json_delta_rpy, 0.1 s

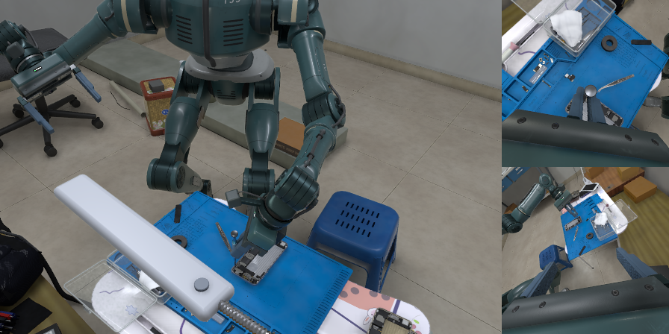R 435 -238 755, 34 72 -60, 78 -57 -24, 110. L 602 150 564, -2 -50 -87, -100 5 0, 9. Camera 1133 235 1196, -78 -9 -61, -13 99 2

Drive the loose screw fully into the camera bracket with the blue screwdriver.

{"left": {"position": {"x": -0.6, "y": -0.1, "z": 0.0}, "rotation": {"roll": -0.3, "pitch": 0.1, "yaw": -1.2}, "grip": 0.00}}
